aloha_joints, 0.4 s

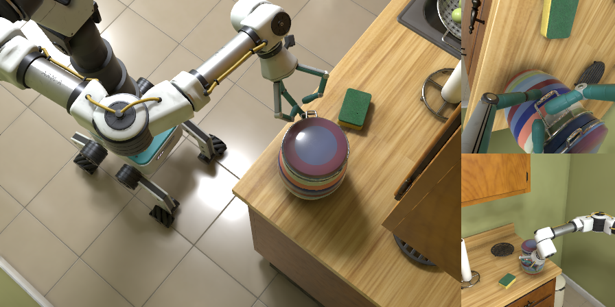R joints 88 4 -91 82 -130 90 -88, 638 112 116, 60 -15 -79, 77 -18 61, 8, tips 0 0 200, 13 8 146, -13 8 146. Torso joints 438. Camera 867 -386 1375, -25 24 -94, 82 57 -7
[1.535, 0.066, -1.583, 1.432, -2.277, 1.578, -1.536, 0.05, 0.000, 0.000, 0.200, 0.013, 0.008, 0.146, -0.013, 0.008, 0.146, 0.438]

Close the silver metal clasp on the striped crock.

[1.581, 0.057, -1.553, 1.430, -2.238, 1.610, -1.555, 0.05, 0.000, 0.000, 0.200, 0.013, 0.008, 0.146, -0.013, 0.008, 0.146, 0.438]
